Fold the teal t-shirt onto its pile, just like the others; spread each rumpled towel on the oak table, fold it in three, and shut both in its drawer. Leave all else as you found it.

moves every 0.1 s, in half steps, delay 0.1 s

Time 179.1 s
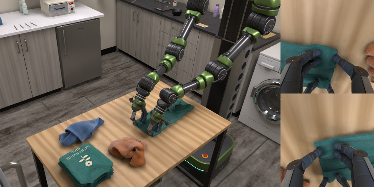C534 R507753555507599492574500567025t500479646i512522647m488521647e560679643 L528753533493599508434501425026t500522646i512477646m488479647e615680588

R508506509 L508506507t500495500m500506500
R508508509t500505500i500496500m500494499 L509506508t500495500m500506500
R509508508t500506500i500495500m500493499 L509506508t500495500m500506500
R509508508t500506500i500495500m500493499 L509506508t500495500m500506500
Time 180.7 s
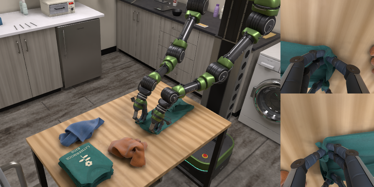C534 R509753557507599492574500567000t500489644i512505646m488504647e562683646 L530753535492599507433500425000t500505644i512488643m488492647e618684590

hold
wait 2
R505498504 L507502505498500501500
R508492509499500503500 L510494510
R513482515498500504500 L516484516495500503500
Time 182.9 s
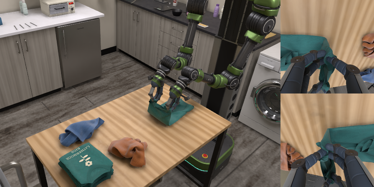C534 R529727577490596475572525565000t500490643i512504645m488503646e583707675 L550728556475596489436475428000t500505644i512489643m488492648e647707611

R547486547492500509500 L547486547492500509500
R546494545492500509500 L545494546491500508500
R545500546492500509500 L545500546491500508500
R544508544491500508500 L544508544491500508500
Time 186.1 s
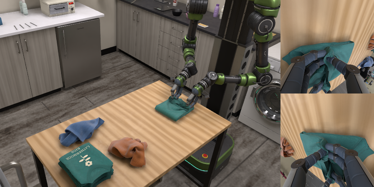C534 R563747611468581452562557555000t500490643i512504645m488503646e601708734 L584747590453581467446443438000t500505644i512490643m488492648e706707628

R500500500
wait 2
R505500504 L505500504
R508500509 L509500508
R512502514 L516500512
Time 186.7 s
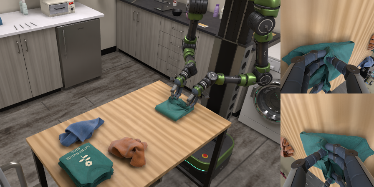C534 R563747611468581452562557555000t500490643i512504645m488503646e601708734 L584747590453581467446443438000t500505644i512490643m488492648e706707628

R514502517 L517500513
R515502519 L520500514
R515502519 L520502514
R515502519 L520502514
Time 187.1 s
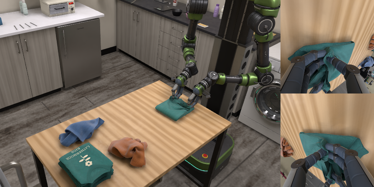C534 R565747614468581452562557555000t500490643i512504645m488503646e600707736 L586747592453581467446443438000t500505644i512490643m488492648e708707627

R514502517 L518502515
R513502515 L517500513
R512502514 L514500513
hold
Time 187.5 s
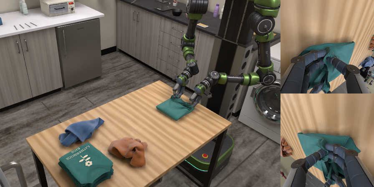C534 R567748616468581452562557555000t500490643i512504645m488503646e599706739 L589748594452581467446443438000t500505644i512490643m488492648e711705626

R504500507
R502500503
hold
hold
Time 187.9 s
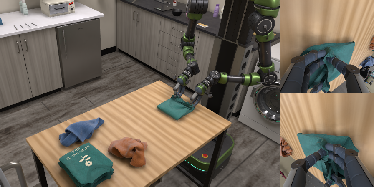C534 R568748617468581452561557555000t500490643i512504645m488503646e598705740 L590748595453581467446443438000t500505644i512490643m488492648e712705626

hold
Rt500525485i500481489m500478487 Lt500473482i500512494m500527485
Rt500513493i500493495m500491494 Lt500486491i500504498m500514492
Rt500494500i500511500m500511499 Lt500508499i500492502m500494498
Rt500483502i500522501m500522500 Lt500521501i500485503m500482499
Rt500480503i500523502m500523501 Lt500524502i500484504m500480500
Ri500516502 Lt500519502
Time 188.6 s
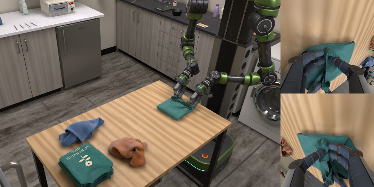C534 R568748618468581452562557555016t500482644i512516645m488515645e598705740 L590748595453581467446443438016t500516644i512481645m488484646e712705626

Rt500494501i500507501m500507501 Lt500507501i500495501m500493500
Ri500501500 Li500499500
Rt500501500 L501498502t500499500m500501500
R501498502
R504496502 L504496502
R504494502 L504496502
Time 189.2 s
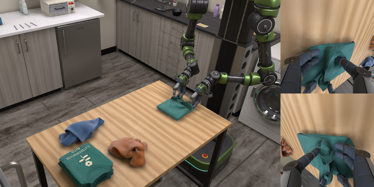C534 R568748618468581452562557555037t500472646i512526647m488527647e598705740 L590748595453581467446443438037t500528646i512474647m488474647e712705625

R505494504 L505494504
R505494504 L505494504
R505494504 L505494504
R505492504 L505492504
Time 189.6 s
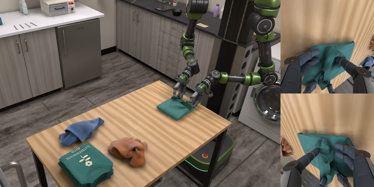C534 R569747618468581452562557555037t500472646i512526647m488527647e598705740 L591747596453581467446443438036t500527645i512474647m488474647e713705625

R506490506502500499500 L505490504
R507488508503500498500 L507488505503500498500
R508486509506500494500 L508486507508500493500
R509482511509500492500 L512482509510500490500
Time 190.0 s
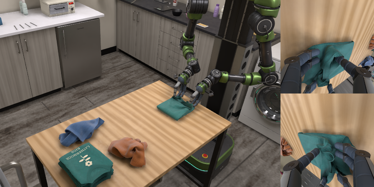C534 R570746619468582452562556555037t500472646i512526647m488527647e597705741 L592746596453582467446443438036t500527645i512474647m488474647e713704625

R510478513512500489500 L515476510512500489500
R511474515512500489500 L516474512512500489500
R511470515512500489500 L515470510512500489500
R507466512514500488500 L511468507514500488500
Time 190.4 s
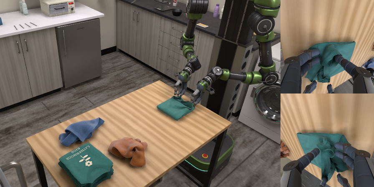C534 R571743621472586457565550558037t500472646i512526647m488527647e597705741 L594743598457586472443450435036t500527645i512474647m488474647e714704625

R502464511515500487500 L506466503513500486500
R497462506516500484500 L502462496516500484500
R492460502518500483500 L501460490518500483500
R487458501518500483500 L501456486518500483500
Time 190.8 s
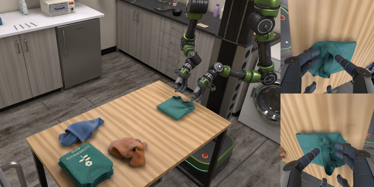C534 R572738623478591464568540561037t500472646i512526647m488527647e599706739 L595738599464591478440459431036t500527645i512474647m488474647e711705627

R483456498518500483500 L499456482518500483500
R483460498514500485500 L499460482514500485500
R487468498512500489500 L498468485512500489500
R493480500 L499480491
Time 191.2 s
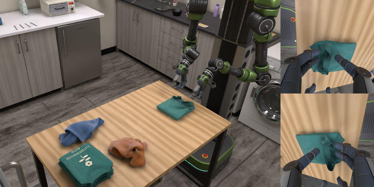C534 R570731623487595473571528564037t500472646i512526647m488527647e602708731 L595731596472595487437472428036t500527645i512474647m488474647e703708630

hold
L502494499501500497500
hold
hold
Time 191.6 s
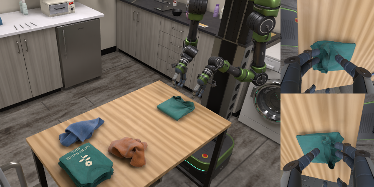C534 R569729622490596476572524565037t500472646i512526647m488527647e602710727 L595729595475596490436476427036t500527645i512474647m488474647e699709630

hold
R495500496501500497500t500506500i500494500m500494500 L496502498502500499500t500494500i500506500m500506500
R489502488504500495500t500512500i500488500m500488500 L489502493503500498500t500488500i500512500m500512500
R481504479506500494500t500512500i500488500m500487500 L481504488506500494500t500488500i500512500m500512500
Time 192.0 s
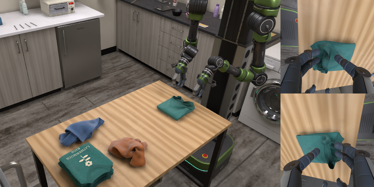C534 R569729622491597476572523565032t500475646i512524647m488524647e602710727 L595729595476597490436477427032t500525645i512476647m488476647e699709630

R475506473509500492500t500512500i500488500m500488500 L472506484509502492500t500488500i500512500m500512500
R470506469510500490500t500508497i500494498m500493498 L467508479510502490500t500492497i500507498m500506498
R468506465510500490500t500503500i500497500m500496500 L466508478512500489500t500497500i500503500m500503500
R468508465510500490500t500506498i500495499m500494498 L465508476510500490500t500493497i500506498m500506498
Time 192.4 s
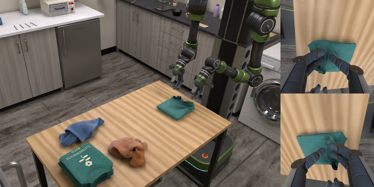C534 R565730618495598481573517566006t500488644i512512646m488512646e602711719 L591730592480598495434483426006t500512644i512489646m488489646e691711630

R468510465510500490500t500514494i500488496m500488495 L466510478510500490500t500485493i500513495m500513495
R471512466512500489500t500502499i500498499m500498499 L466512478510500490500t500499500i500502500m500502500
R471514466512500489500t500507497i500494498m500494498 L466514478512500489500t500494498i500506498m500505498
R472516468512500489500t500493504i500505503m500505503 L468516477512500489500t500507504i500495502m500495502
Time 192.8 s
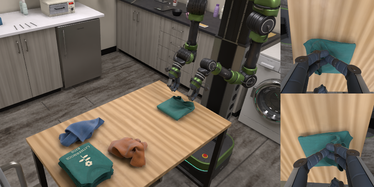C534 R560732612501599487574508567000t500495642i512506644m488506644e599712707 L585732588486599501434492426000t500505642i512494645m488494644e681712627

R473518469510500490500i500504502 L469518478510500490500i500496502m500496502
R476522470507500492500 L472520479508500493500
R477524472504500495500 L473524481504500495500
R481526474 L476526482
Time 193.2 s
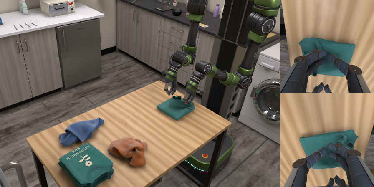C534 R555735607507599492574500567003t500490645i512510646m488509647e596712698 L580735585492599507433500425002t500510645i512491646m488491646e672712624

R483528478 L477528483
R486528483 L481530488
R490530487500500500500 L488530491
R496528493 L494528497
